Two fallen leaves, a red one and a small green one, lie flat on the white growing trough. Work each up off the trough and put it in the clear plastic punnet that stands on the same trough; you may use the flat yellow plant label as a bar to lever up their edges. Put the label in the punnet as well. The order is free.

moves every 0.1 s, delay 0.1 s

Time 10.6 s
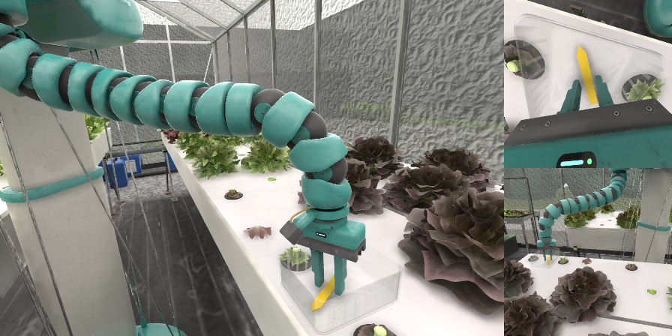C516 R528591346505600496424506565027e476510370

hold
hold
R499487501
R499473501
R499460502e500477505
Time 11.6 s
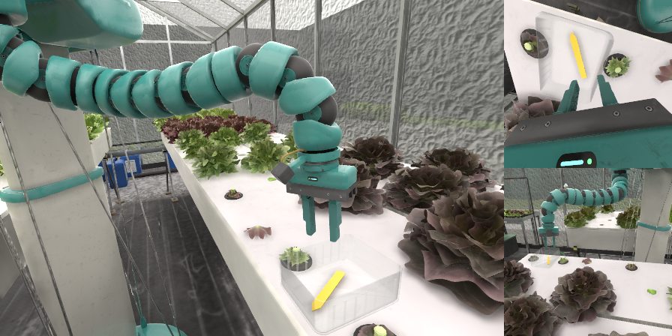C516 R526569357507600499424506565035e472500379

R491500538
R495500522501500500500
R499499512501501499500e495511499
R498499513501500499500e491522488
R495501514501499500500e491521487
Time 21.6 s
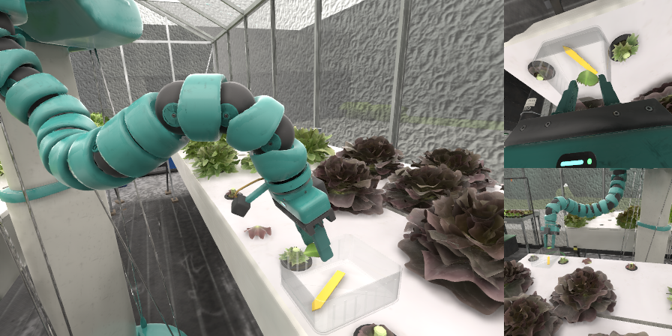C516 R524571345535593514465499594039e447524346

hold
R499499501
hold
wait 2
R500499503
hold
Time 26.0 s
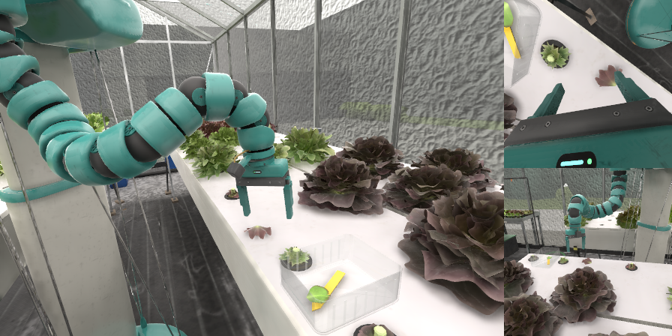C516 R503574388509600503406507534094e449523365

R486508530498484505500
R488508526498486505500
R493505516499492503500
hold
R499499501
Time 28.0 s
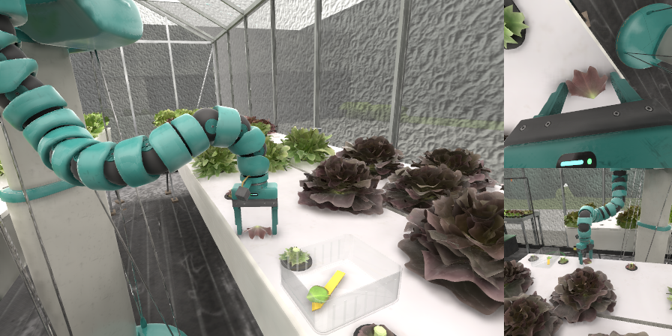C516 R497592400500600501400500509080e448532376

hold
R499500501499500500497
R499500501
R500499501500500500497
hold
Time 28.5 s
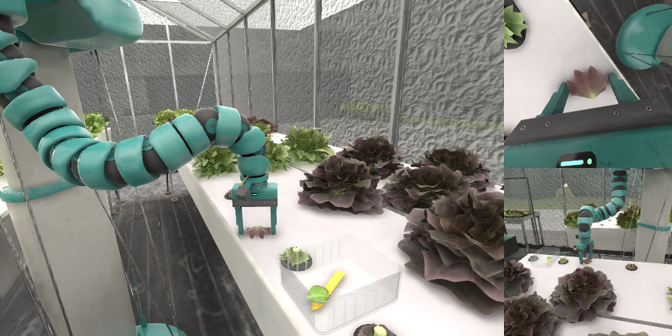C516 R497593400500600500400500509074e448532376

hold
R499500501500500500497
hold
hold
R499499501500500500497
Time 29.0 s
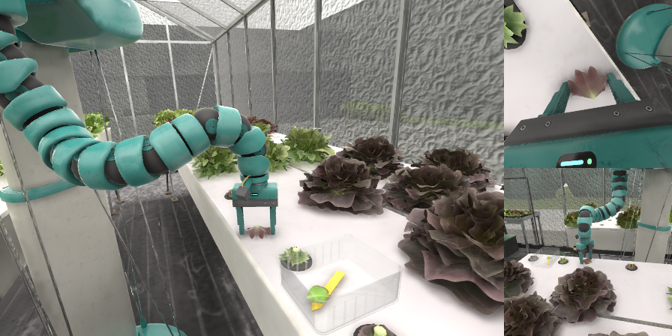C516 R497592400500600500400500509069e448532376

hold
hold
R500500501500500500497
hold
R499499501
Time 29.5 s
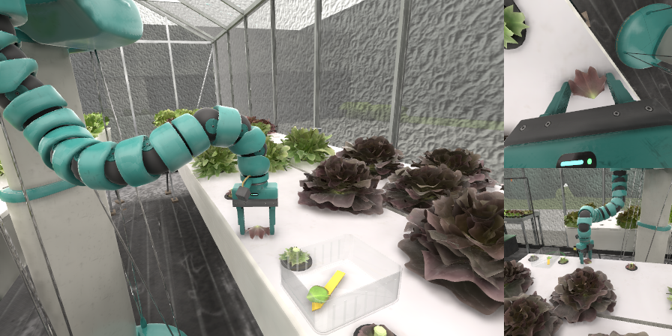C516 R497592400500600501400500509065e448532376

hold
R499500501500500500497
R500500501500500500496
R500499501500500500508
hold
R499499501499500500508
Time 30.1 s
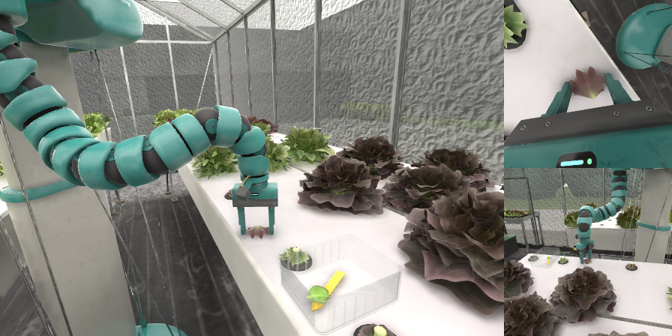C516 R497592400500600501400500509062e448532376

hold
hold
hold
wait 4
R499500500
hold
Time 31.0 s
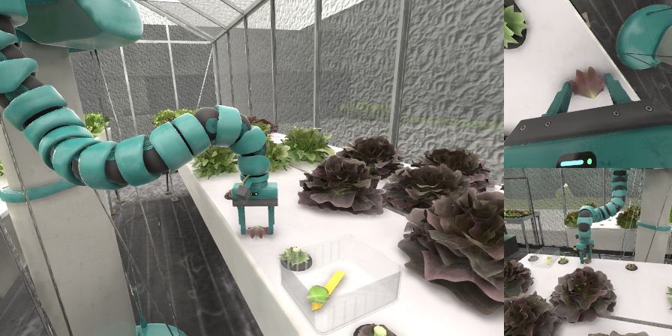C516 R497592400500600500400500509061e448532376

hold
hold
R499488501
R501474499
R506463491500500498500
R513458481501500496500
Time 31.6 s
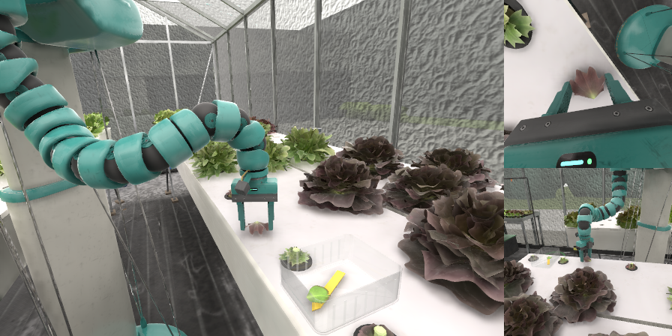C516 R497587399500600500400500509061e449530375

R521463470501500495500
R526473461500500495500
R528484456499500495500
R529490453498501496500
R529494452
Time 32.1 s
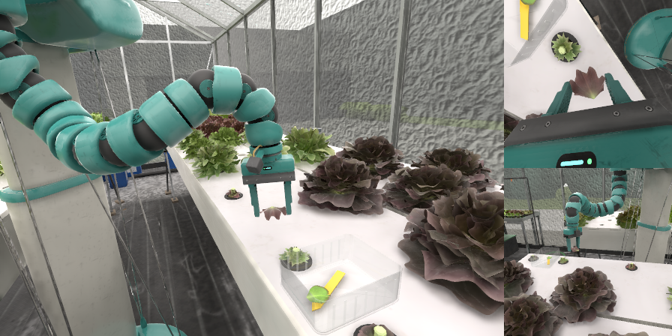C516 R508571382508600501401508509061e452518367

R528497452498500500500
R524499459498500502500
R520500466499500503500
R517500469499500504500
R515500472499500504500
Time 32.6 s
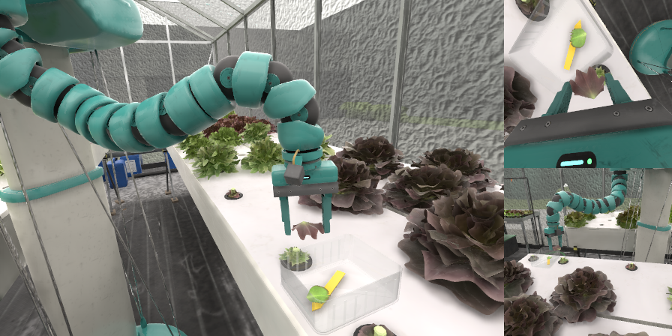C516 R522570358506600500401506510061e465512370

R514499475500500504500
R510498483
R504498493499499501500
hold
R499499502
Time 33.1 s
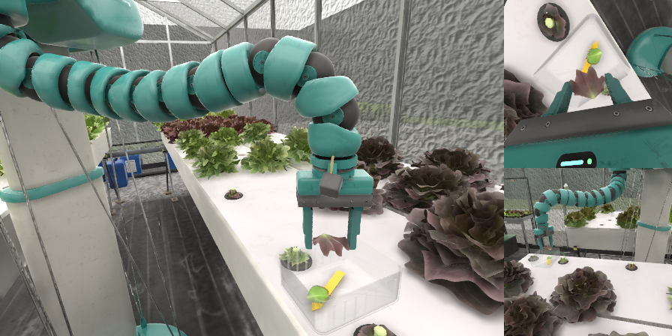C516 R528570347500600501400499509061e477501368

hold
R500509502e503496502
R499522502e504501502
R499530502e503509499
R499534501e502514497
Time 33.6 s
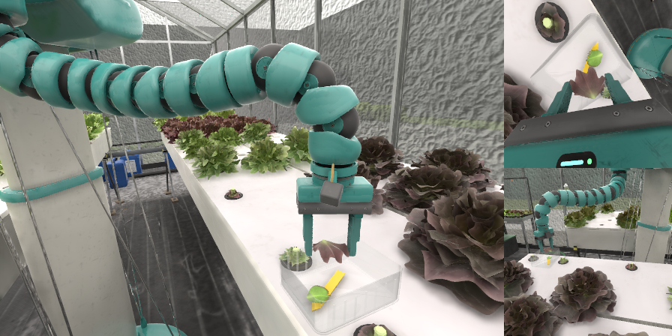C516 R528575347499600501400499509061e478501369

R499530501e505507496
R499522502500500499518e504503497
R500511501
hold
hold
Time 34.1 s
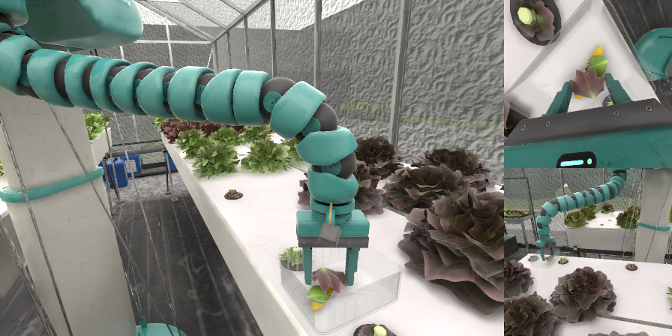C516 R528589347500600500400500509067e480505367

hold
hold
hold
hold
hold
R498499501
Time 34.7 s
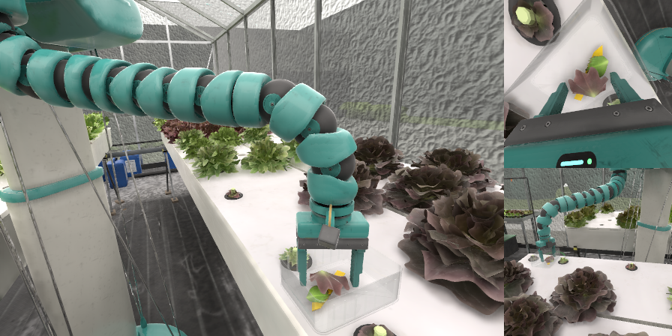C516 R528589347500600500400500509079e480505367

hold
hold
hold
R499487502
R499474501
R499460502
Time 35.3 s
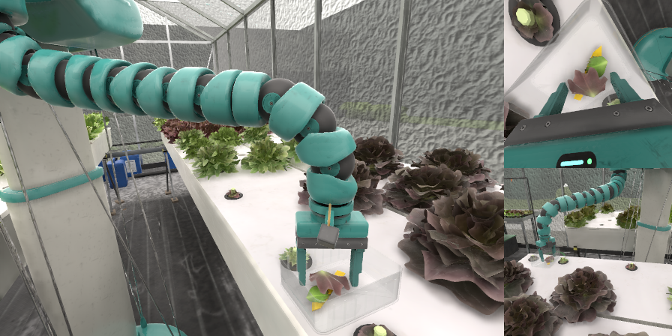C516 R528587347500600501400500509079e479504368

R497453502500500500531
R491449503
R485450504e491472513
R483457505499500501500e491469514
R484469506
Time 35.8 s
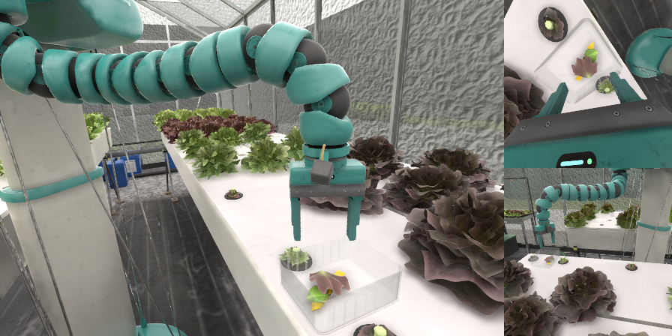C516 R525563348501600501400501509080e475491373

R490483504
R496494502
Re502493499
hold
hold
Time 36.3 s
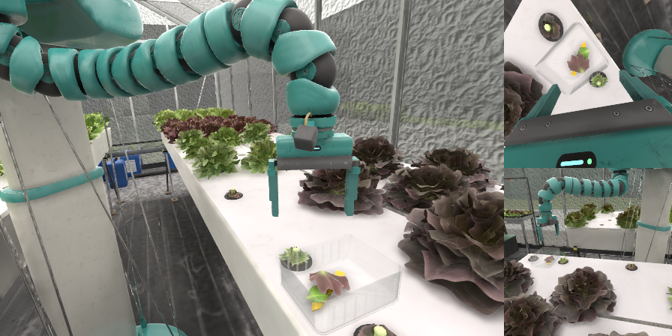C516 R520555349500600500400500509110e473484377

hold
hold
hold
hold
hold
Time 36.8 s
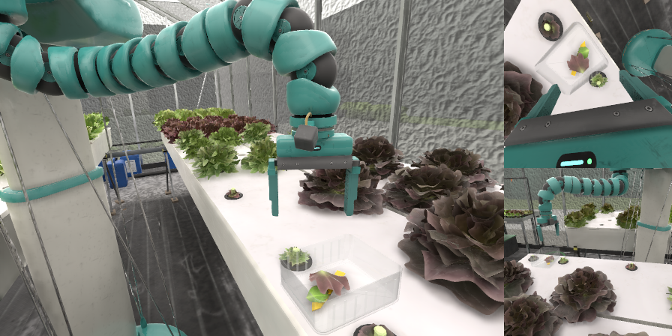C516 R520555349500600500400500509110e473483377

hold
hold
hold
hold
hold
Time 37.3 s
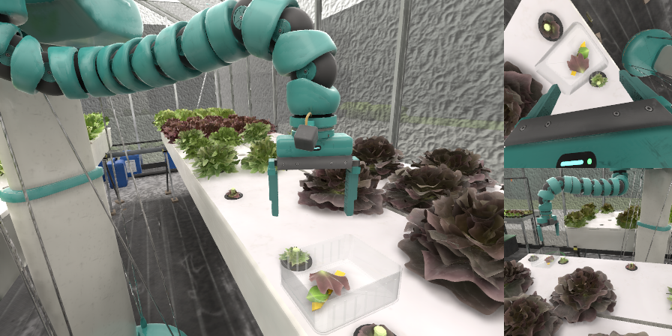C516 R520555349500600500400500509110e473483377

done
